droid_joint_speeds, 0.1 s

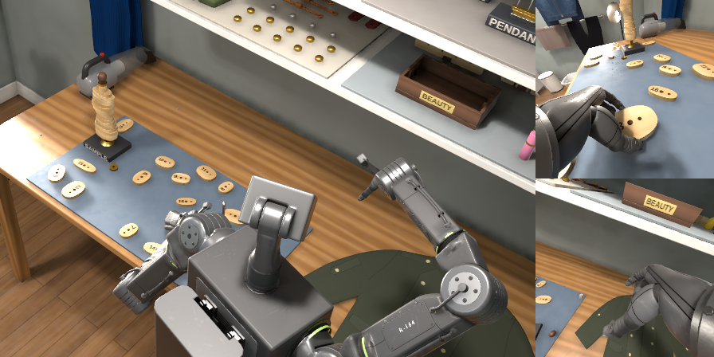R joints 143 26 -106 107 107 -53 84, 441 54 552, -6 40 -91, 99 15 0, 51, tips 13 -4 104, 13 83 105, 5 37 62, -9 33 55, -18 32 50. L joints -28 20 30 105 -12 -66 111, 278 579 39, 46 19 -87, 38 -92 0, 36, tips 13 -6 105, 13 -70 105, 5 -38 53, -9 -35 48, -18 -34 43. Torso joints 801. Base. Camera -532 -519 1596, 52 49 -70, 76 -64 11

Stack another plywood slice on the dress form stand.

[-0.01, 0.00, 0.00, 0.00, 0.00, 0.00, 0.00, 0.36, 0.000, 0.000, 0.000, 0.000, 0.000, 0.000, 0.000, 0.000, 0.000, 0.000, 0.000, 0.000, 0.000, 0.000, 0.000, -0.32, 0.27, 0.03, 0.30, 0.47, 0.21, -0.33, 0.74, 0.000, 0.000, 0.000, 0.000, 0.000, 0.000, 0.000, 0.000, 0.000, 0.000, 0.000, 0.000, 0.000, 0.000, 0.000, 0.001, 0.000, 0.000, 0.00]
